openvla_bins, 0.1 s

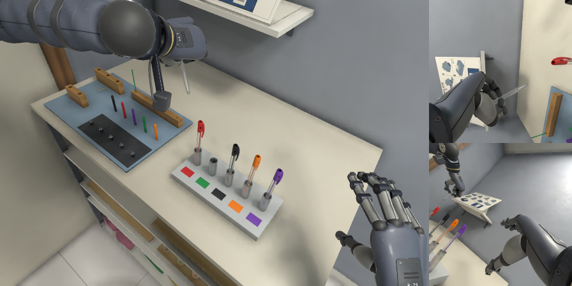R 227 112 433, -9 -37 92, 4 -93 -37, 96, tips 15 -12 123, 21 106 124, 4 106 125, -13 107 122, -28 104 102. L -72 -180 561, -29 -6 96, -92 30 -26, 0, tips 18 -36 106, 19 -54 108, 7 -44 64, -10 -42 58, -21 -41 52. Base. Camera 553, 8 -68 -72

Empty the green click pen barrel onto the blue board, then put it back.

128 128 128 128 128 128 255 128 128 128 128 128 128 128 128 128 128 128 128 128 128 128 132 132 124 134 138 137 1 128 128 128 128 128 128 128 128 128 128 128 128 128 128 128 128 128 128
